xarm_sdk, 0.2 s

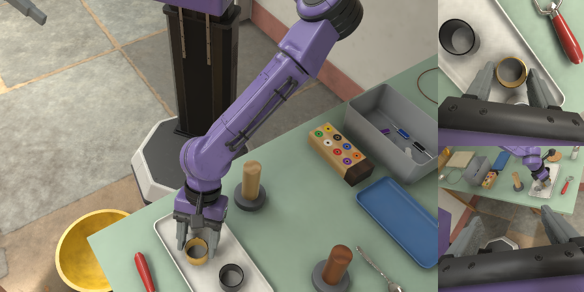R 420 -38 394, 0 82 -58, 99 -9 -12, 94. L 615 317 34, 38 5 -92, 13 -99 0, 54. Camera 969 518 857, -58 -25 -78, -39 92 0
right.set_servo_cartesian([419.6, -38.2, 393.9, -167.8, -54.0, 74.8])
right.set_gripper_position(850)
left.set_servo_cartesian([615.5, 317.5, 34.0, -180.0, -22.4, 7.4])
left.set_gripper_position(492)

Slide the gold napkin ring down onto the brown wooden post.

right.set_servo_cartesian([419.4, -38.1, 394.1, -167.8, -54.0, 74.8])
left.set_servo_cartesian([615.4, 317.5, 34.2, -180.0, -22.4, 7.4])
left.set_gripper_position(355)
